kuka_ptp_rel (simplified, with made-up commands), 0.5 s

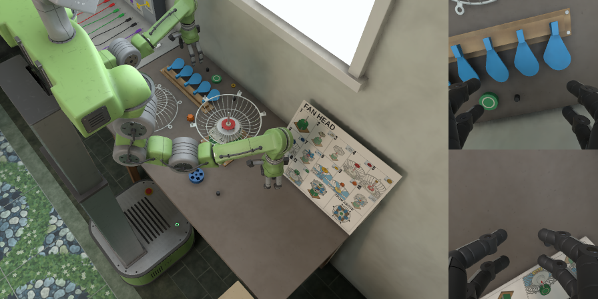R joints 40 -16 71 56 122 146 26, 398 -460 99, 0 0 -100, 56 83 0, 36, tips 19 -26 147, 18 26 146, -18 26 147, -18 -26 147. L joints 1 2 71 36 53 -139 -51, 562 202 132, 1 0 -100, 23 97 1, 103, tips 19 60 147, 18 -59 147, -18 -59 147, -18 59 147. Torso joints 733. Base. Camera -165 -854 1350, 35 40 -84, 75 -66 0

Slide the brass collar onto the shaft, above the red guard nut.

R: GRIP(35.9)
L: PTP_REL {A1 -13.07, A2 13.48, A3 -15.01, A4 -6.27, A5 -12.11, A6 16.75, A7 11.54}
L: GRIP(70.7)
L: SET_thumb({thumb_x -0.1, thumb_y -11.5, thumb_z -0.1})
L: SET_index({index_x 0.0, index_y 16.8, index_z -8.3})
L: SET_middle({middle_x 0.0, middle_y 18.2, middle_z -11.3})
L: SET_ring({ring_x 0.0, ring_y -17.1, ring_z -7.3})
